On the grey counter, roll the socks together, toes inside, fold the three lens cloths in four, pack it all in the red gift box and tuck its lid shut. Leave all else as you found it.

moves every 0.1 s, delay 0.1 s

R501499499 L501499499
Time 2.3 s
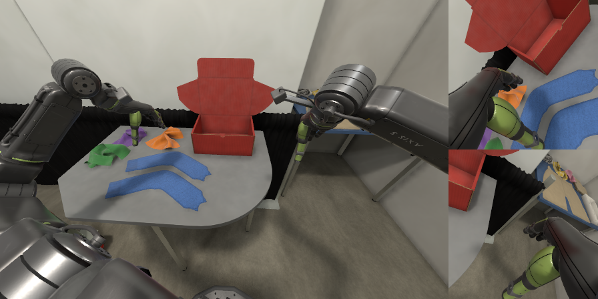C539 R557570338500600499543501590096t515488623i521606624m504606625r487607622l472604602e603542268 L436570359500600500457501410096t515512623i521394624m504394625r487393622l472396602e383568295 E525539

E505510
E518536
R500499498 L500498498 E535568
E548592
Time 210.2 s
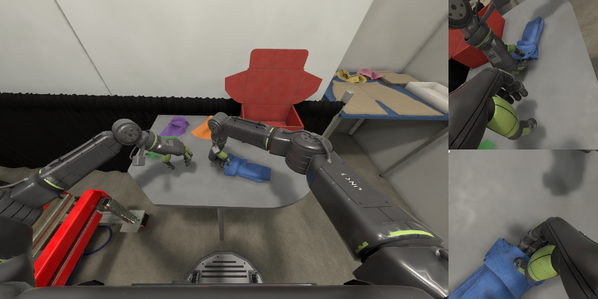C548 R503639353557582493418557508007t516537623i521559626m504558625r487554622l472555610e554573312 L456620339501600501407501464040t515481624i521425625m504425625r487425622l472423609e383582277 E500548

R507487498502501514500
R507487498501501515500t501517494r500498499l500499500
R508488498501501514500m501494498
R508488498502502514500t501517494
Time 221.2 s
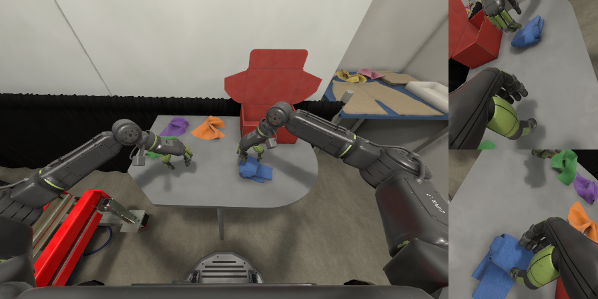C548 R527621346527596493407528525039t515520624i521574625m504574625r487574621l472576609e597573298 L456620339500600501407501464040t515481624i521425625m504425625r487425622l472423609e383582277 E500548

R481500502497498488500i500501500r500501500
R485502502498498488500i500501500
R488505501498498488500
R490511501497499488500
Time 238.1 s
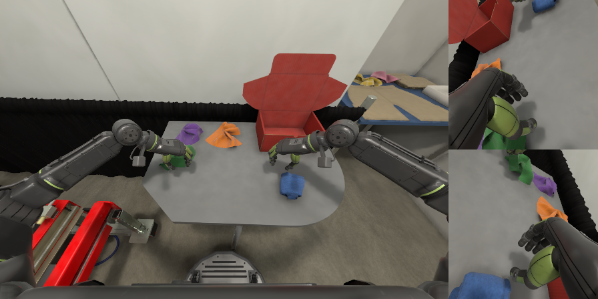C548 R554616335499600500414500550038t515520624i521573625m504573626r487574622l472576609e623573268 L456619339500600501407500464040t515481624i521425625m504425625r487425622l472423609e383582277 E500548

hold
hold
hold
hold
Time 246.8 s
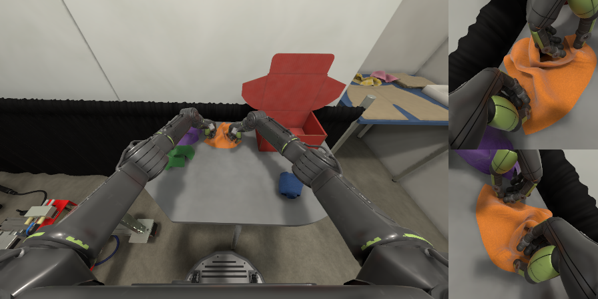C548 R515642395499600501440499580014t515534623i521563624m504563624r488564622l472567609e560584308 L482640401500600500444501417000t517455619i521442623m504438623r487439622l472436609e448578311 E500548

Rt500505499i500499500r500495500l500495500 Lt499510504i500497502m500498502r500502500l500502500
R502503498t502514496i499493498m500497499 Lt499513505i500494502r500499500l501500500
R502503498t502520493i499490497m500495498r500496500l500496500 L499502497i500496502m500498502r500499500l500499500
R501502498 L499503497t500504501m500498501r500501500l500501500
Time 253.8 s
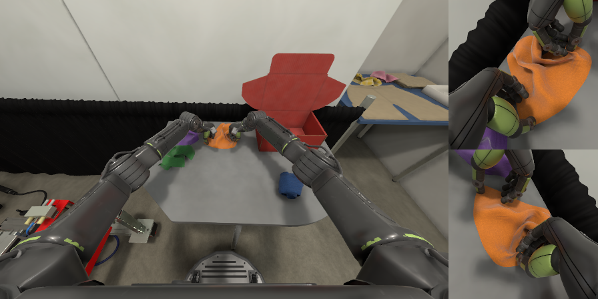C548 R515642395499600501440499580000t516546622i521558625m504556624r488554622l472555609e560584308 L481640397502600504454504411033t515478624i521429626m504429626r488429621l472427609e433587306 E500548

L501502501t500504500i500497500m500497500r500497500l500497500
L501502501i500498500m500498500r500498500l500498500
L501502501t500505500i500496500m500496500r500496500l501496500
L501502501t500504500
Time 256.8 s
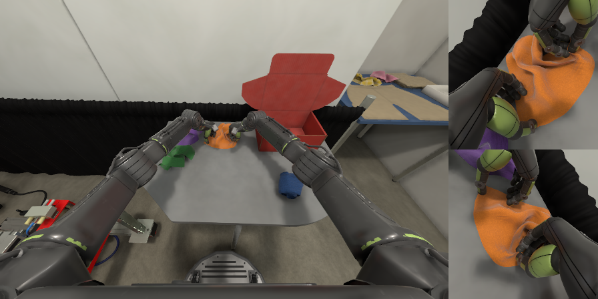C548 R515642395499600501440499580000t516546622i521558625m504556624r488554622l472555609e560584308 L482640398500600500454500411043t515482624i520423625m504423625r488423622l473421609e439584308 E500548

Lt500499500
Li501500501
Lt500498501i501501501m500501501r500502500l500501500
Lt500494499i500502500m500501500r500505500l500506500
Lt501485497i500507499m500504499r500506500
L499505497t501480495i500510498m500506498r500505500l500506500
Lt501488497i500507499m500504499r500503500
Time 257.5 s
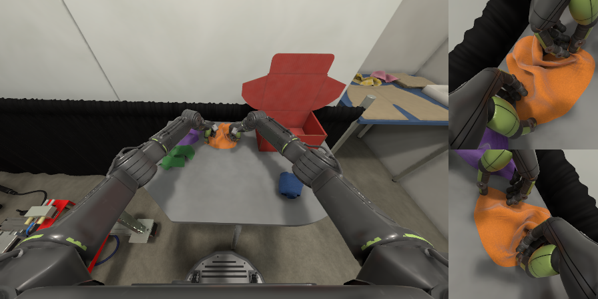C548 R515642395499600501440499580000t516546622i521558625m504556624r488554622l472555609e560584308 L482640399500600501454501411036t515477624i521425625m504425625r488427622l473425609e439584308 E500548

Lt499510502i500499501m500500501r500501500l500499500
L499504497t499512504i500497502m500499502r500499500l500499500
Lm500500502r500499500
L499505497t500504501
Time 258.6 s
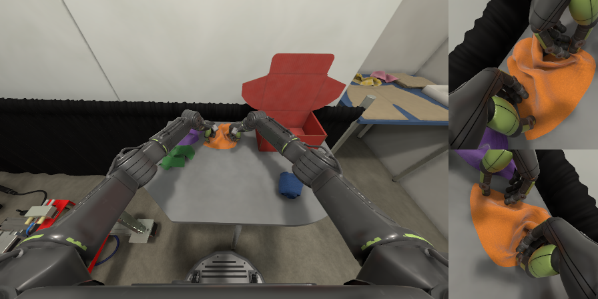C548 R515642395499600500440499580000t516546622i521558625m504556624r488554622l472555609e560584308 L482640398500600501454501411034t515478624i521428625m504429625r488428622l472426609e438584308 E500548

R500494499 L497484495501499500500t500508500i501493500m500494501r500497500l500497500
R500490498 L496476493502499498500t500503500i500497500m500496500r500496500l500496500
R501485496501501500500 L493476491503498496500t500501500i499500500m500498500
R501481494 L491480489503497494500i499501500m500499500r500497500l500497500
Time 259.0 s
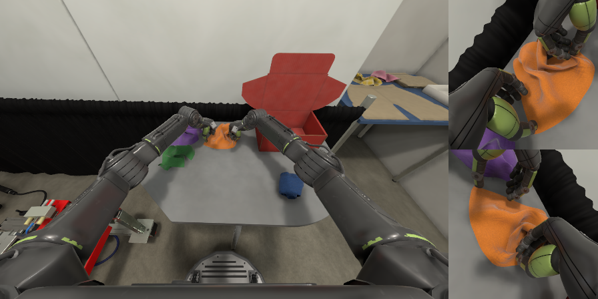C548 R515638394499600501441499581000t516546622i521558625m504556624r488554622l472555609e563583307 L480632396503600504456505410046t515484624i521423625m504424625r487424622l472422609e430585306 E500548

R502478493501502501500 L488483486502495492500
R503475491502503501500 L485484484502493490500t500501500i500499500m500498500r500498500l500498500
R504472489502504502500 L484487482502491489500t500501500
R503471488502505502500 L485488481502491488500t500502500i500498500m500498500r500498500l500498500
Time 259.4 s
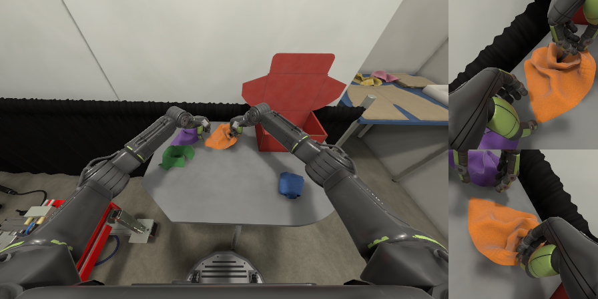C548 R516628391498600503444496583000t516546622i521558625m504556624r488554622l472555609e572583306 L475626390516598508466513407046t515484624i521423625m504422626r487422622l472420610e416590299 E500548

R504470488502505501500 L486489480502491487500
R504470487503504501500 L487490480502491487500i500498500m500499500r500498500l500498500
R504471487503504502500 L490492481501492488500t500501500m500499500
R504473487502504502500e514493498 L494493482500493489500t500501500m500499500
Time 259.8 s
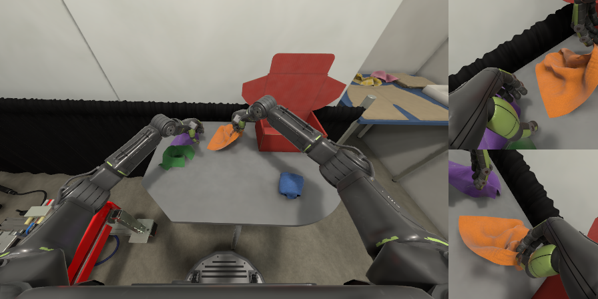C548 R517616386496600508450491586000t516546622i521558625m504556624r488554622l472555609e580581304 L470622382533593514482521404049t515485624i521421625m504421626r487420622l472418610e405596290 E500548

R504475487502503501500e514491498 L496494483500494489500i500499500r500499500
R504475486502503501500 L496494483500494489500t500501500m500499500l500499500e486507482
R504475485502504501500 L496495482500494489500
R504474484502504501500 L497495482500494489500t500501500i500499500m500499500r500499500
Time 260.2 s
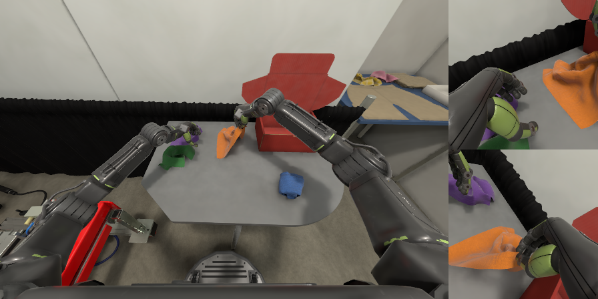C548 R519605381495599511455488588000t516545622i521558625m504556624r488554622l472555609e586578303 L468619375546587518495523403051t515486624i521420625m504420626r487420622l472417610e399599282 E500548

R504474483502504501500 L497495481500494489500
R504474483502504501500 L497495482501494489500t500501500i500499500m500499500r500499500l500499500
R504474483502503501500 L498496482501494489500
R505474482502503501500 L498497481500494489500t500501500i500499500m500499500r500499500
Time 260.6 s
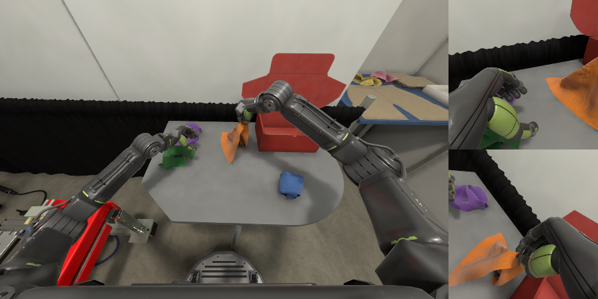C548 R520594374494599515460484590000t516545622i521558625m504556624r488554622l472555609e591576301 L467617368558578523508523403053t515487624i521419625m504419626r487419622l472416610e396604272 E500548

R505475480502504501500 L499498481500495489500
R505475480502504501500 L499499481500495489500
R504478483502503501500 L499499484500495491500
R503484487502502501500 L499499488500497493500
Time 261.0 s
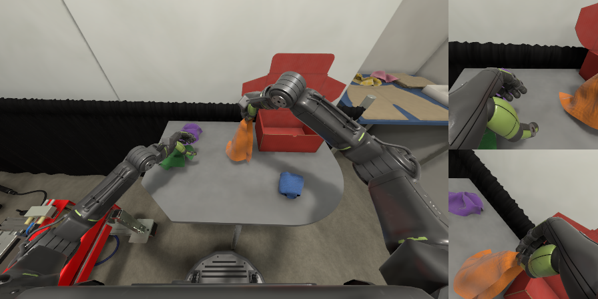C548 R522585367494598518465481592000t516545622i521558625m504556624r488554622l472555609e594574301 L467617361567569527518521404054t515488624i521419625m504419626r487418622l472416610e395608265 E500548

R502491492 L500499493500498496500
hold
L501499499500500500500
hold
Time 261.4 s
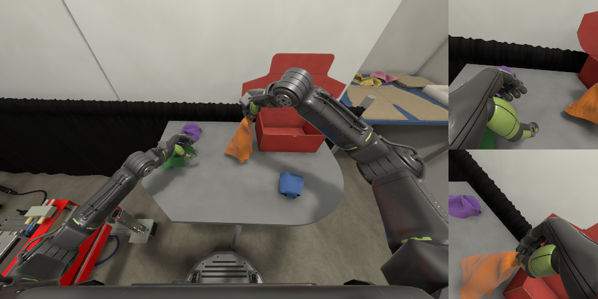C548 R522582365493598520467479592000t516545622i521558625m504556624r488554622l472555609e595572300 L466616359570565529521520404054t515488624i521419625m504419626r487418622l472416610e395610260 E500548

hold
hold
hold
R501499499
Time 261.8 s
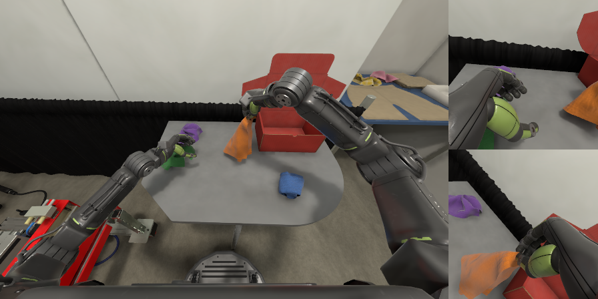C548 R522582365493598520466479592000t516545622i521558625m504556624r488554622l472555609e595572300 L467616359570565529521520404054t515488624i521419625m504419626r487418622l472416610e395610260 E500548

hold
hold
hold
hold
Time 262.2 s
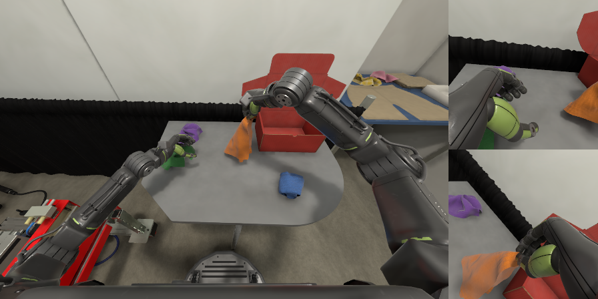C548 R523582365493598520466479592000t516545622i521558625m504556624r488554622l472555609e595572300 L467617359570565529521520404054t515488624i521419625m504419626r487418622l472416610e395610260 E500548

hold
hold
hold
hold
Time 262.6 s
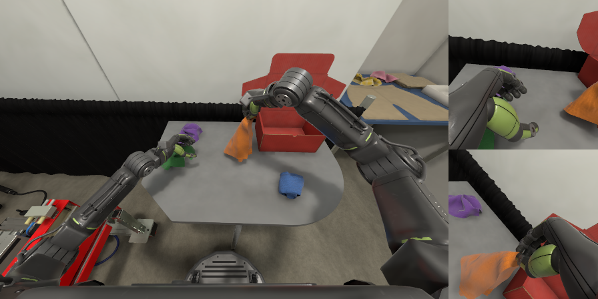C548 R523582365493598520466479592000t516545622i521558625m504556624r488554622l472555609e595572300 L467617359570565529521520404054t515488624i521419625m504419626r487418622l472416610e395610260 E500548

hold
hold
hold
hold
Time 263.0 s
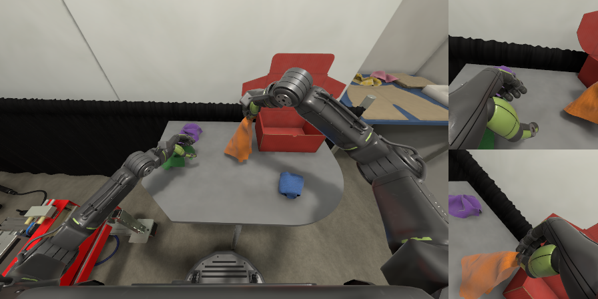C548 R523582365493598520466479592000t516545622i521558625m504556624r488554622l472555609e595572300 L467617359570565529521520404054t515488624i521419625m504419626r487418622l472416610e395610260 E500548

hold
hold
hold
hold
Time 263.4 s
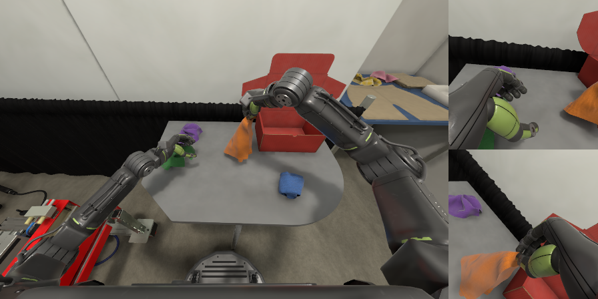C548 R523582365493598520466479592000t516545622i521558625m504556624r488554622l472555609e595572300 L467617359570565529521520404054t515488624i521419625m504419626r487418622l472416610e395610260 E500548

hold
hold
R499498500500504501500 L501499498500498499500
R497497502499508502500 L502498496500496498500
R495497504498511504500 L504498494500493498500
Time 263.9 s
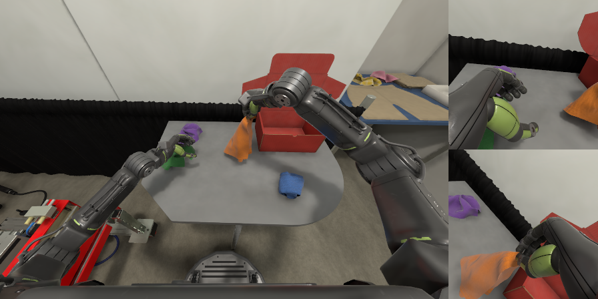C548 R522582365493598520470479593000t516545622i521558625m504556624r488554622l472555609e595572300 L467616359570565530523520405054t515488624i521419625m504419626r487418622l472416610e395610260 E500548

R494496505498513504500 L504498494500491498500
R494495505498515504500 L504497494500490497500
R494495505498515504500 L504497493500490497500t500499500i500501500m500501500r500501500l500501500
R494496505499514504500m500497499 L504497493500491497500
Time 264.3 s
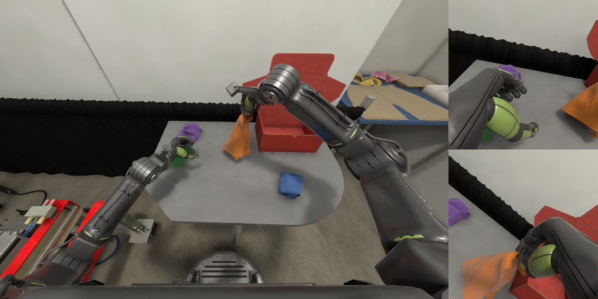C548 R519580368491598518493482598000t516545622i521558625m504556624r488554622l472555609e587572305 L468616356567562541538518409054t515488624i521419625m504419626r487418622l472416610e404619255 E500548

R494496505499514504500 L504497493500491497500t500498500e519512492
R493495505498515504500 L504497493500490497500t500499500e520512493
R493495505498515504500e482493508 L504498494500490497500t500499500m500501500r500501500e523512493
R493496505498515504500 L504498493499490497500i500501500
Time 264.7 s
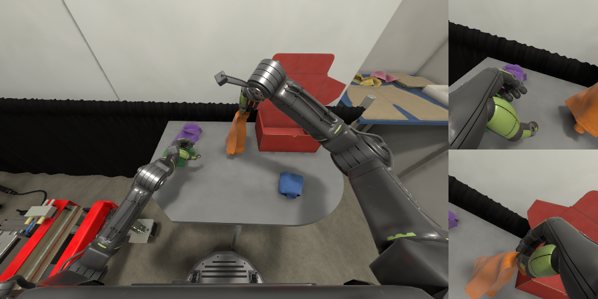C548 R516579370489598517513484598000t516545622i521558625m504556624r488554622l472555609e581571307 L469615355564559549550516415052t515486624i521419625m504419626r487419622l472417610e410623252 E500548

R494496505498515504500 L505497493499490498500t500499500l500501500
R494496505498514504500 L505497493500491498500
R494495505498514505500 L505497494500491497500t500499500m500501500r500501500
R493495505498514505500 L505497493500491497500
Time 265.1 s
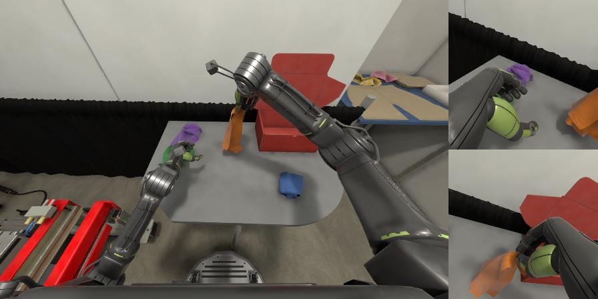C548 R514578373486598517535489593000t516545622i521558625m504556624r488554622l472555609e573569310 L471614352559557557562513423050t515486624i521420625m504420626r487420622l472418610e421628248 E500548

R493496505499515504500e484489505 L505497493500490497500t500499500i500501500
R493496505499515504500e486483505 L504498494500490497500e517504497
R494495505498514504500e487482505 L504498494500491497500t500499500m500501500l500501500e507501502
R494496505498514504500e486482504 L504497494500491498500e505500504
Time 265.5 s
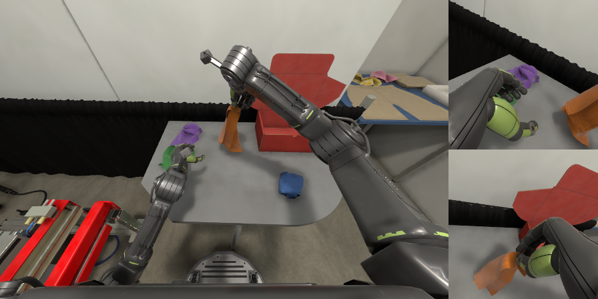C548 R510577376484597518555494583000t516546622i521558625m504555624r488554622l472555609e566564313 L472613350553555565573509433049t515485624i521421625m504421626r487420622l472418610e431630245 E500548

R493496504498514504500e486483503 L504496494500491498500e505500505
R495496503498511503500e488486502 L504497495500492498500e503500505
R497497502499507502500e491490501 L503499496500495498500e502500504
R499498500500504501500 L501499498e501500502
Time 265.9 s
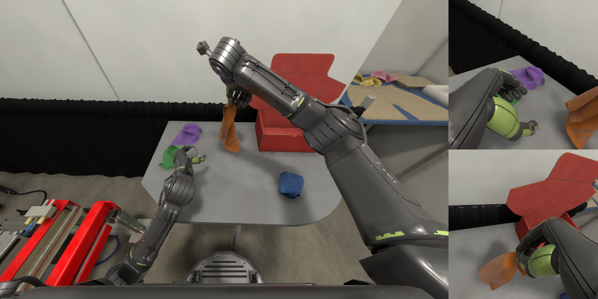C548 R508575378482597518571500571000t516546622i521558625m504555624r488554622l472555609e560556314 L473612348546553572582506443048t515485624i521421625m504422626r487420622l472419610e433630247 E500548

R500498499 Le500500502
L500498499500500500500
hold
L501499499
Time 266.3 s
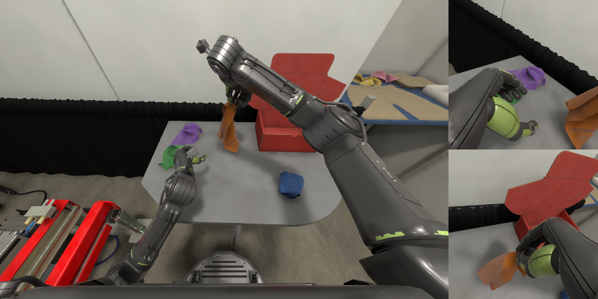C548 R508575378482597519571500570000t516546622i521558625m504555624r488554622l472555609e559556314 L473612348546553572582506443048t515485624i521421625m504422626r487420622l472419610e433630247 E500548

hold
hold
hold
hold
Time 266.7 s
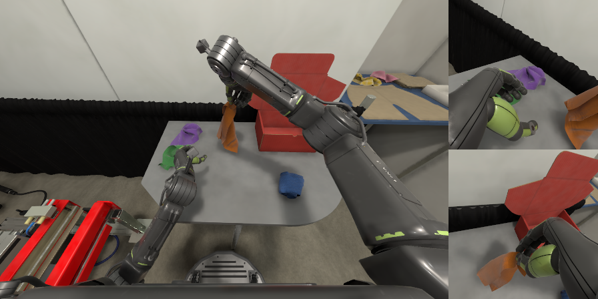C548 R508575378482597519571500570000t516546622i521558625m504555624r488554622l472555609e559556314 L473612348546553572582506443048t515485624i521421625m504422626r487420622l472419610e433630247 E500548

hold
hold
hold
hold
L505499503500499500500i500501500r500501500e498498509
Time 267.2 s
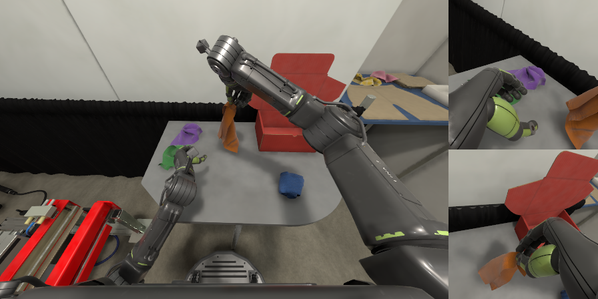C548 R508575378482597519571500570000t516546622i521558625m504555624r488554622l472555609e559556314 L473612348546553572582506443048t515485624i521421625m504422626r487420622l472419610e433630247 E500548

L511499507501498500500t500499500m500501500e497496517
L515499512502498500500e500495522
L518500515501497499500i500501500r500501500l500501500e504495525
L519500517502497499500e506494527
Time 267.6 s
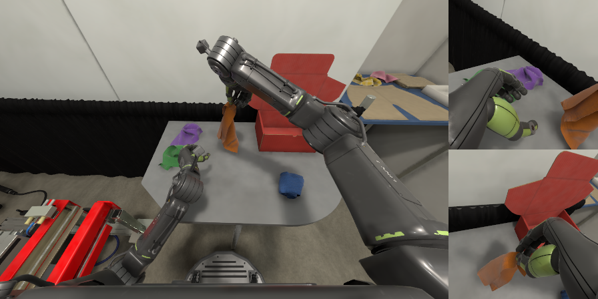C548 R508575378482597519571500570000t516546622i521558625m504555624r488554622l472555609e559556314 L477613351544552573583507445047t515484624i521422625m504422626r487421622l472419610e433629253 E500548

L518500517502497499500t500499500r500501500e505493526
L516500518502497499500e504491526
L514500518502497499500i500501500m500501500r500501500l501501500e505491525
L512501519502498499500e508493520
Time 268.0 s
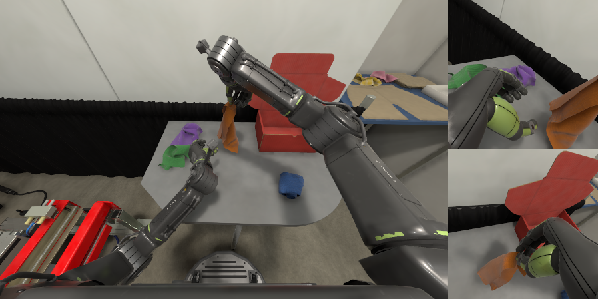C548 R508575378482597519571500570000t516546622i521558625m504555624r488554622l472555609e559556314 L485613359542549577586507449046t515483624i521422625m504423626r487422622l472420610e435626264 E500548

L511501520502498499500t500499500e513494515
L510501520502497499500e515494513
L509501520502497499500
L506502517502498499500
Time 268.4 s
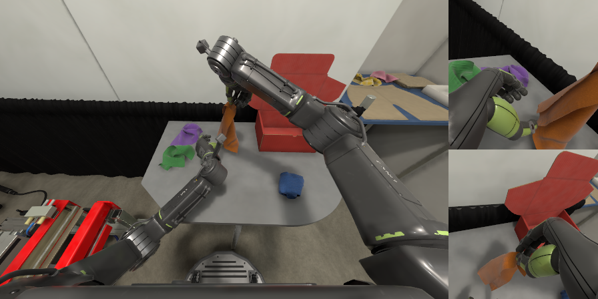C548 R508575378482597519571500570000t516546622i521558625m504555624r488554622l472555609e559556314 L490614370539546580588507453044t515483624i521423625m504424626r487423622l473421610e441623273 E500548

R500499499 L503500512
L501500505501500500500
hold
hold
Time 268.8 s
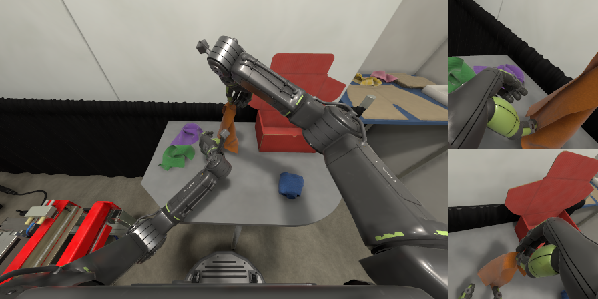C548 R508575378482597519571500570000t516546622i521558625m504555624r488554622l472555609e559556314 L492615374538544581589507454044t515482624i521423625m504424626r487423622l473421610e443622274 E500548

hold
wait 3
L501499502
L501500504
L501501507
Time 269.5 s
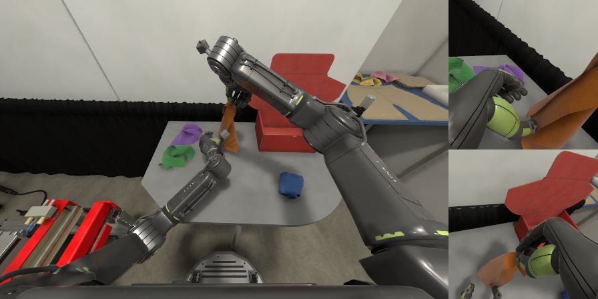C548 R508575378482597519571500570000t516546622i521558625m504555624r488554622l472555609e559556314 L492615375538544581589507454044t515482624i521423625m504424626r487423622l473421610e443622274 E500548

L500502509
L500502510
L499502509
L499501509
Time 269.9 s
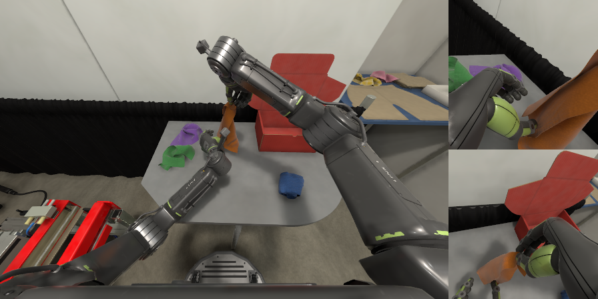C548 R508575378482597519571500570000t516546622i521558625m504555624r488554622l472555609e559556314 L492616379538544581589507454044t515482624i521423625m504424626r487423622l473421610e445620277 E500548

L499500509
L499500510
L498500509
L498500507e498496507
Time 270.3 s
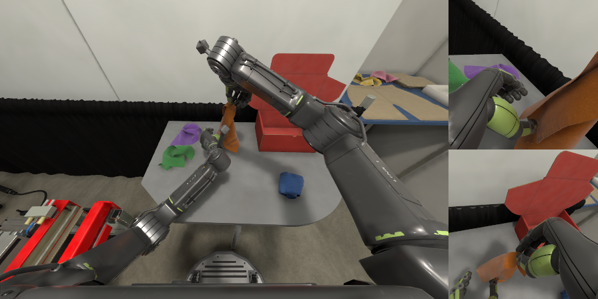C548 R508575378482597519571500570000t516546622i521558625m504555624r488554622l472555609e559556314 L492616383538544581589507454044t515482624i521423625m504424626r487423622l473421610e445619279 E500548

L498499504
L498499502
hold
hold
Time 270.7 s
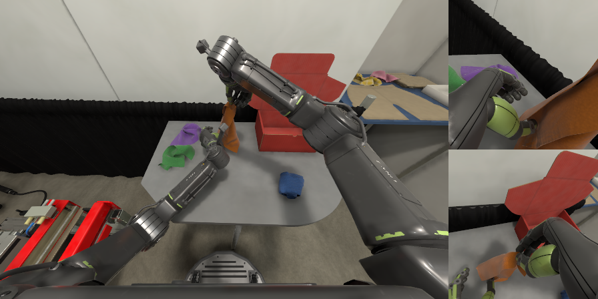C548 R508575378482597519571500570000t516546622i521558625m504555624r488554622l472555609e559556314 L491617386538544581589507454044t515482624i521423625m504424626r487423622l473421610e445618280 E500548

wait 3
L501499498t500498500i500501500m500501500r500507500l500507500
L502499498t500492499i500504499m500503499
L502499498t500498500i500501500m500501500
L502499498t500492499i500505500m500503500r500503500l500502500
